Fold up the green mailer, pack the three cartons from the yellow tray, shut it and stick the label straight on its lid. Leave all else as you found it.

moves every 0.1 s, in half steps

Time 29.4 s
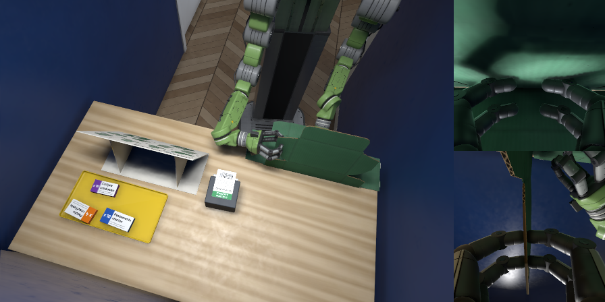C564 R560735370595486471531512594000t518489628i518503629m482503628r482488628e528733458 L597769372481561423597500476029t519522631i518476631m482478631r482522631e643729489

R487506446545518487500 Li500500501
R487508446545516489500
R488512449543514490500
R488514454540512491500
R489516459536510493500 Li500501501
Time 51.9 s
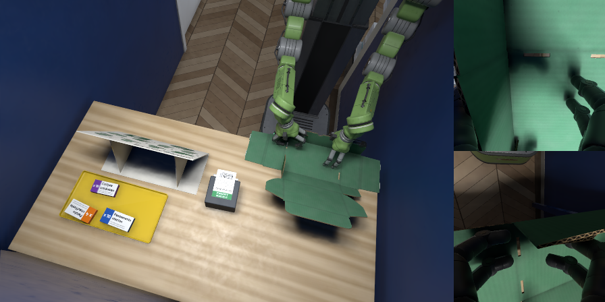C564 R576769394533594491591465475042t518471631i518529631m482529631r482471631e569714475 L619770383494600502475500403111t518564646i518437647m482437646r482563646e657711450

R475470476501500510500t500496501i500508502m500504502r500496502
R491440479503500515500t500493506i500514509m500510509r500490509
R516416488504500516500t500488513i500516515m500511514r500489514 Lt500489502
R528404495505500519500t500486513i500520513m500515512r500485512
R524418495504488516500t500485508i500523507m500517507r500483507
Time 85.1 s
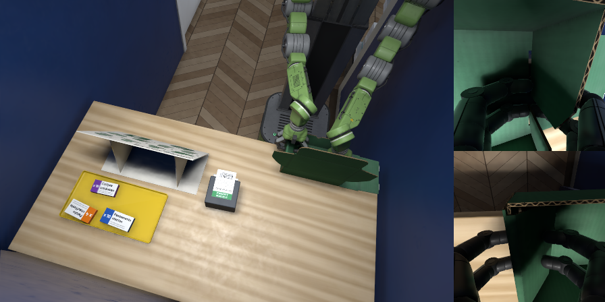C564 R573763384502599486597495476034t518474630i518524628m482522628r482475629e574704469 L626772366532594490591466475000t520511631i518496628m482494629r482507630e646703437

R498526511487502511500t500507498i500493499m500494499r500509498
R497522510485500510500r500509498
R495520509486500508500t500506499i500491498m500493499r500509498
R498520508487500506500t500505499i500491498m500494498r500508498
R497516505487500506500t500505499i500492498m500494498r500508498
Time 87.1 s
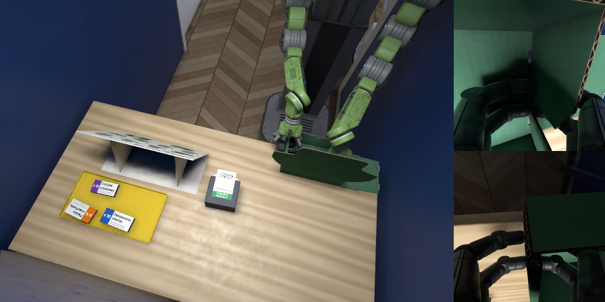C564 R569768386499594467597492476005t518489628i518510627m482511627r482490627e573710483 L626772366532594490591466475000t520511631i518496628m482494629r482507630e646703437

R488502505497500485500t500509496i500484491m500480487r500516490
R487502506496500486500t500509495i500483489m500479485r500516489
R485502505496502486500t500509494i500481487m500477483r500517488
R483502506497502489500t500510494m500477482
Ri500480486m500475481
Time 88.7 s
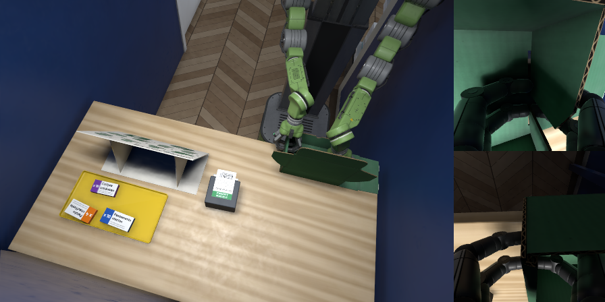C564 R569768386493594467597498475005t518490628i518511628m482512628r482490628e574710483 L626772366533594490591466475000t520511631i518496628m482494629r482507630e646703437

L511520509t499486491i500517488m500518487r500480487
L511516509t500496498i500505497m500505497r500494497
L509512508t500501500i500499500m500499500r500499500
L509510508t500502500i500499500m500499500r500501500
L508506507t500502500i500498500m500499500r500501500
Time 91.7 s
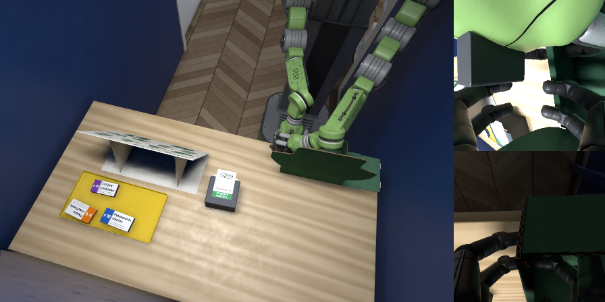C564 R569768386493594467597498475005t518490628i518511628m482511628r482490628e574710483 L557750374447583519573555459035t518522626i518471631m482471631r482523628e634689425

Lt500512507r500509504
Lt500514508r500510505
L500534507t500515508r500511505
Lt500516509r500512505
Lt500517509r500512505
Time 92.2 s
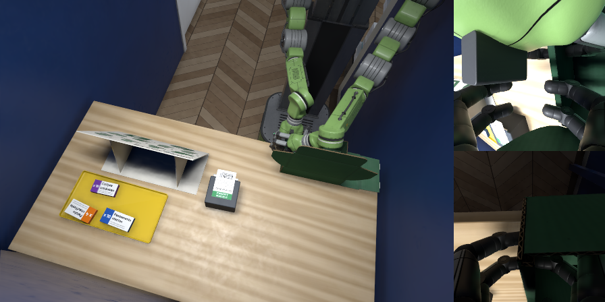C564 R569768386493594467597498475005t518490628i518511628m482511629r482490628e574710483 L557750374448583518573555459037t518525628i518471631m482471631r482526630e634689425

Lt500517509r500512504
Lt500518508r500512503
hold
hold
Lr500510502
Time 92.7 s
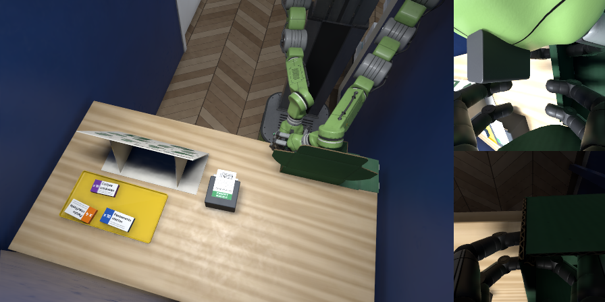C564 R569768386493594467597499476005t518490628i518511629m482512629r482490628e574710483 L557750374448583519573555459039t519527629i518471631m482471631r482529631e633688424

hold
hold
Ri499478484m499477484r499523479 L500512507
L506486506t499519507i500497500m500497500r500511502
L522472501503498502500t499524509i500492507m500492507r500514507
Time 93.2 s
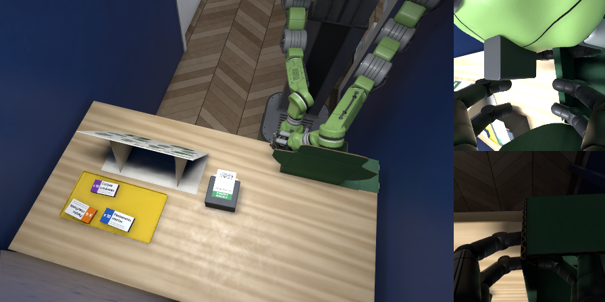C564 R569768386493594468597498476005t518490627i518511628m482512629r482490627e574710483 L558747375448583520573555460054t518540635i518470631m482470631r482539633e634688425

R499512506 L549466496501494498500t500525510i500488513m500488513r500508512
R495512513502502501500 L584474491500490493500t500509509m500492512r500502511
R489512524 L614488487501486487500t501493505i500494507m500494507r500497506
R486510531503502502500 L629496485501484482500
R486510531 L631498486500482479500t500489499r500498500
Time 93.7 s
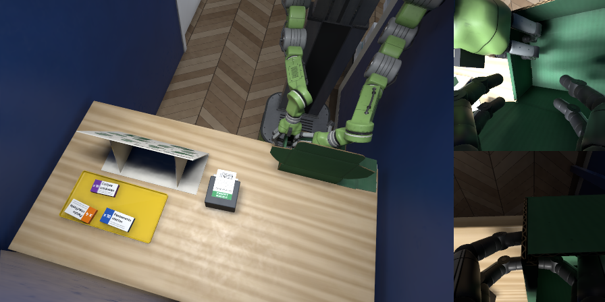C564 R567768389492594468597499475005t518490627i518511629m482512629r482490627e574711486 L583743371455588514583547469074t518547646i518457645m482457645r482544645e645691431

R490510522e498500511 L633500487499482478500t500495499e548514521
R494510510502500501500 L632500488499484478500
L631502502497490477500
L631506518496496475500
L630508527496500475500
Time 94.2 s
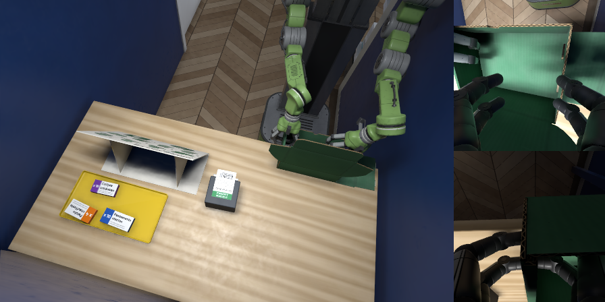C564 R566768391492594468597500474005t518490627i518511629m482512629r482490627e574710488 L617744372471596507593530477070t518543645i518457645m482457645r482543645e658694439

L621506526495502476500
L581504517497500485500
L531502506500500493500
R497510505 L504500500
hold
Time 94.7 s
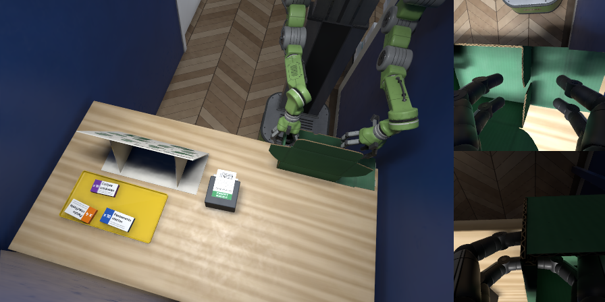C564 R566768391492594468597500474005t518490627i518511629m482512629r482490627e574710488 L631745375479598505595521476070t518543645i518457645m482457645r482543645e662696445

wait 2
L500498504
L500496504
hold
Ri499477484m499477484r499523480
R497510505502500501500i499477484m499477484r499523480
Ri499477484m499477484r499523480
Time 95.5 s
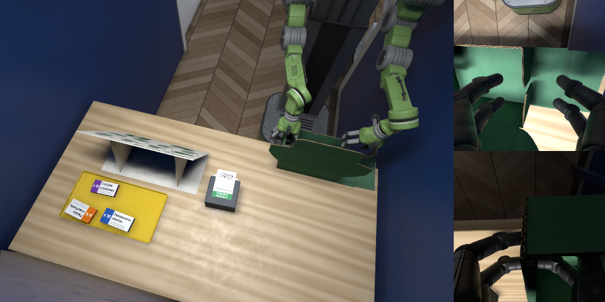C564 R566768391492594468597500474005t518490627i518511629m482512629r482490627e574710488 L631744375480598505595521476070t518543645i518457645m482457645r482543645e662695445

Ri499477484m499477484r499523480 B500496500
Ri499477484m499477484r499523480 B500485500
Ri499477484m499477484r499523480 B499470500
Ri499477484m499477484r499523480 L491498504 B499457500
Rt501513490i499477484m499477484r499523480 L487496506499500497500 B498449499
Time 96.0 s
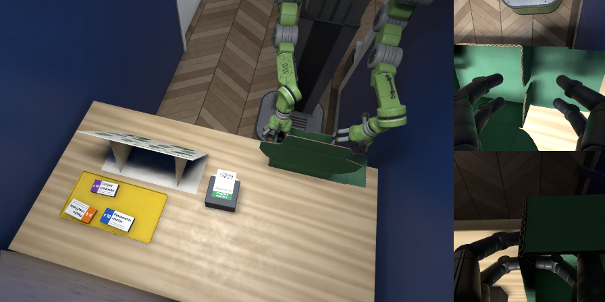C564 R554768394491594468597500475005t518490627i518511629m482512629r482490627e564710491 L619744378479598505595521476070t518543645i518457645m482457645r482543645e652695448

Ri499477484m499477485r499523480 B498448499
Ri499477483m499477485r499523480 L499500502 B498453500
Rt500513491i499477484m499478485r499523481 B499463500
Ri499477484m499477485r499523481 B500478500
Rt499513492i499477484m499477485r499523481
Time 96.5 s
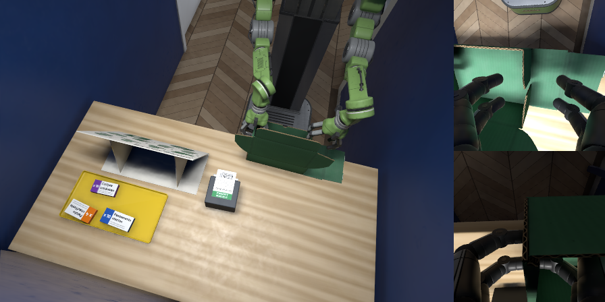C564 R534768400492594468597499474005t520490627i518512629m482512629r482490627e543710496 L599744384481598505595520476070t518543645i518457645m482457645r482543645e631695454

Ri499476484m499477485r499523481
Ri499477484m499477485r499523481
Rt500513491i499477483m499477485r499524481
hold
hold
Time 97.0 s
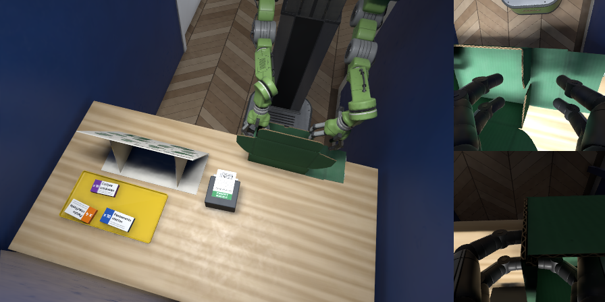C564 R535768399492594468597500474005t519491628i518511629m482512629r482490627e543710496 L600744383480598505595521476070t518543645i518457645m482457645r482543645e632695454

hold
hold
hold
R502502501t500507496i499486492m499486493r499514491e500488496 L514498499501500503500
R502502501503500499500t500501500i500498500m500498500r500502500e499488490 L526498499501500505500
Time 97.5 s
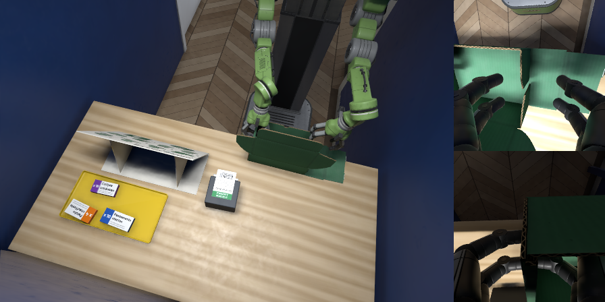C564 R535768399492595469597500474005t519490628i518511629m482511629r482490627e543710496 L602744383479598506595522476070t518543645i518457645m482457645r482543645e632695454

R501506498504500498500t500499500i500501500m500501500r500499500 L532498497501500505500
R502508501505500499500i500501500m500501500r500501500 L533500498501502505500
R503506499507500500500r500499500 L534498497500502507500
R504502498509500501500r500501500 L534500497500500507500
R505498496510502499500t500494500i500506500m500506500r500494500 L534500497501500505500
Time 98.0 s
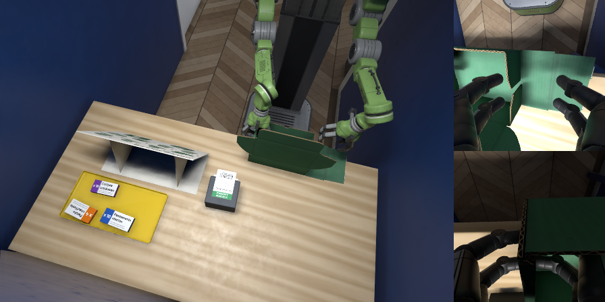C564 R536769398492596474597501474008t519489628i518513629m482513629r482489627e543708492 L610744382473596507593528476070t518543645i518457645m482457645r482543645e636695454

R506496497510502499500t500495501i500504500m500504500r500495501 L533498498501500505500
R506494497509500501500t499490502i500510501m500509501r500489502 L532500500501500505500
R505492496509500501500t499496502i500503501m500503501r500495502 L532504505
R505492496509500501500t500493502i500507501m500507501r500492502 L532506509
R505494496509500501500t500499501i500502501m500502501r500498502 L530508513
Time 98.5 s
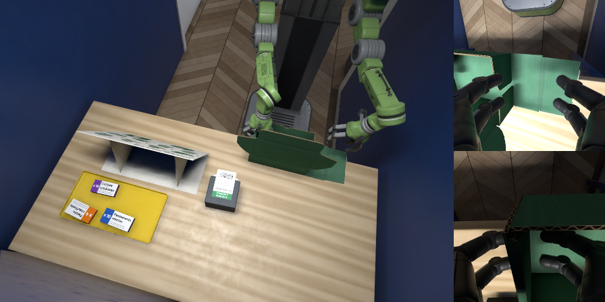C564 R537768397492598482596503474028t519478631i518522630m482522630r482478630e543706486 L619745383470595508592531476070t518543645i518457645m482457645r482543645e639695454

R505494499509500501500t500494500i500507500m500507500r500493501 L529510514
R505494499510500499500t500499500i500501500m500502500r500498500 L529510514
R505494496510500499500t500494500i500506500m500506500r500494500 L529508514
R505494496509500501500t500499500i500501500m500501500r500499500 L530508513
R505494496509502501500t500494500i500507500m500506500r500494501 L530508513
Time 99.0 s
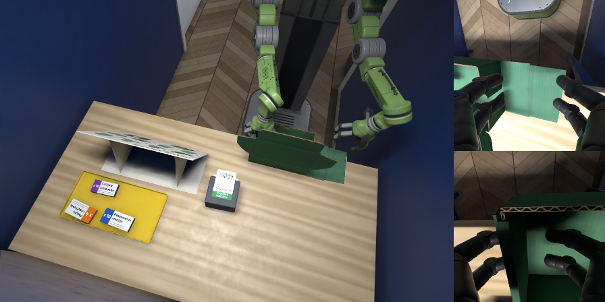C564 R539767396491599491596506474038t519473631i518527631m482527630r482473631e544703480 L626748386470595508592531476070t518543645i518457645m482457645r482543645e641696457

R506494497509502501500t500499500i500501500m500502500r500498500 L529510514
R506494497511500502500t500494502i500506503m500506503r500494503 L525514512
R505494496509500501500t500498502i500501500m500501500r500499500 L520518509
R505498496509500501500t500495503i500506505m500506505r500494505 L513524505501500503500
R504506498507500500500t500494508i500509510m500509510r500491510 L506528501
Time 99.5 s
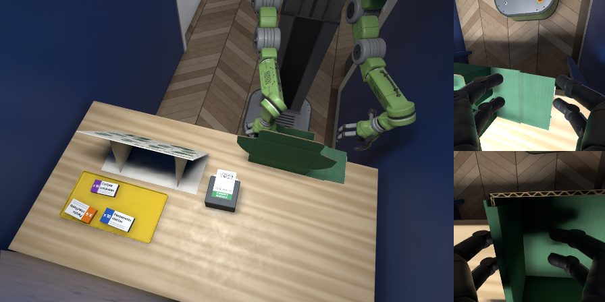C564 R540766395491600499596509474052t519466634i518534635m482534634r482465635e544700473 L632753388469595508592532476070t518543645i518457645m482457645r482543645e642698459

R503518499t500492509r500492509 L504532500501500503500
R499528502t500495506 L504530500
R498530503500500500500t500496503 L503530502501500503500
R499526502t500499500 L503528502
L502518501499500502500
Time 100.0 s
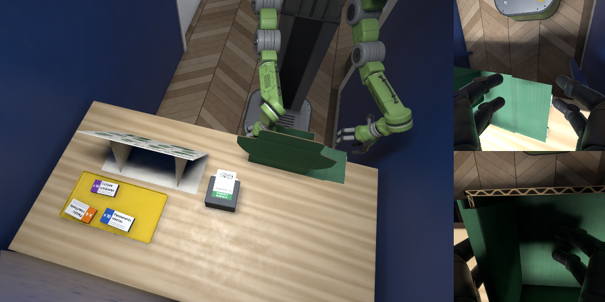C564 R541770395492600500596508474064t519459642i518539640m482539641r482459642e544701471 L633761388467594509591534476070t518543645i518457645m482457645r482543645e643702458

R497520505
Ri500502502m500502501
Ri500503503
Rm500503502 L498500499
Ri500504503
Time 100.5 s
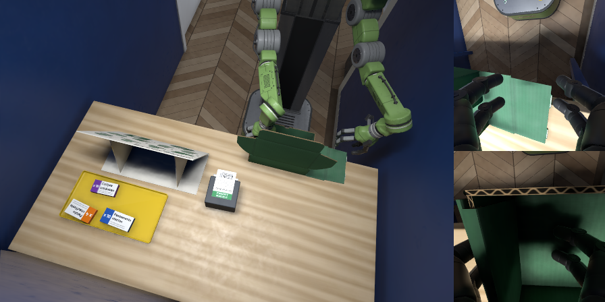C564 R541770394493600500596507475063t519459642i518539640m482539641r482459642e544701471 L633761387467594509591534476070t518543645i518457645m482457645r482543645e643702458

Rm500504502 L501510498
Ri500505503 L502530497501500503500
L503546495502500504500
Rm500504502 L503550495502498504500
Ri500505504 L489538498502498508500
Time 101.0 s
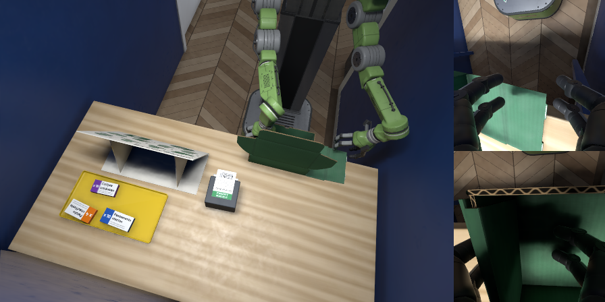C564 R541770394493600500597506475064t519459642i518539641m482539642r482459642e544701471 L633770387464593510590538477070t518543645i518457645m482457645r482543645e644705456

L468516507503500515500
Ri500506504m500505502 L462486510502500513500
R497520505m500505501 L474458506501500503500
Ri500507503 L486442501500500493500
Rm500505501 L492436498497500489500r500499500
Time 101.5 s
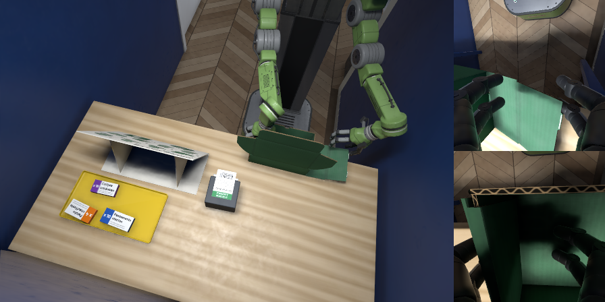C564 R541770395493600500597506475064t519459642i518539642m482540642r482459642e544701471 L627764388460591511588542477070t518543645i518457645m482457645r482544645e643703457

Rm500505501 L485450498499500495500
Ri500507503m500505501 L472478500502500508500
L460504502506500517500
L451518504508500523500r500498500
Rm500506501 L453510505508502530500
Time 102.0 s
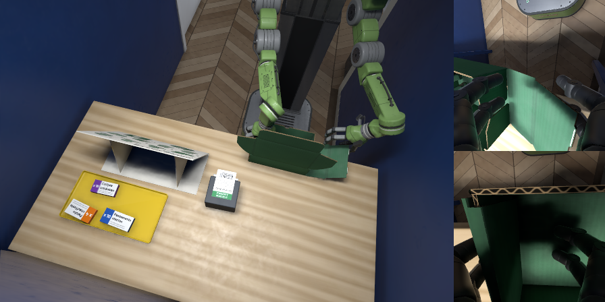C564 R541770395493600500597506475064t519459642i518540642m482540642r482459642e544701471 L618760389451586513584551479070t518543645i518457645m482457645r482545645e642701457

Ri500508503m500506501 L461484500510502538500r500497500
Rm500506500 L469460498512500546500r500496501
L472448496514500552500r500493501
L465448496
Ri500509502 L445456498500502493500r500493500
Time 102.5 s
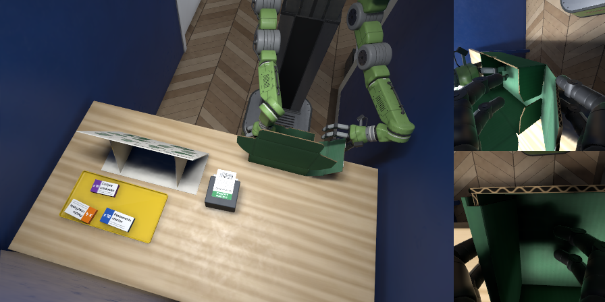C564 R541770394493600500597506475064t519459642i518539642m482542642r482459642e544701471 L610749388427565519563576484070t518543645i518457645m482457645r482544646e645697451

L430464501490502462500
Rm500503500 L425470503486500448500r500494500
Ri500510503 L427482502487500455500
Rm500501501 L433504500492500474500r500496500
Re505504503 L452516500496500491500r500497500e481516501
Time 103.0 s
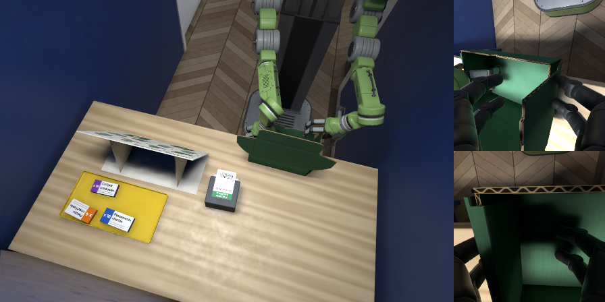C564 R540770394493600500596506474065t519459642i518541641m482544642r482459642e544701471 L592746389453587513585549478070t518543645i518457645m482457645r482540645e635695456

Rm500499501 L475512499499500497500r500498500
Lr500499500
Rm500499501 Lr500499500
L512490495499500497500r500500501
Ri500510503m500499501 L535468488496500491500r500501500
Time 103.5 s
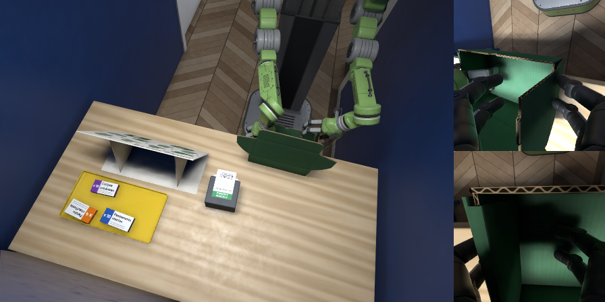C564 R541770394493600500597506475065t519459642i518540642m482543642r482459642e544701471 L593745388455589512586546478070t518543645i518457645m482457645r482542646e634696456

Rm500498501 L557456478495500485500t500495494i500505493m500505493r500501500
Ri500511503 L569460468496500484500t500491489
L576470461497500482500t500495493i500504493m500505493r500501500
Rm500497500 L581478457497502482500t500503503i500504493m500504493
Rm500496500 L588490456497500482500t500503505i500501500m500501500r500499500
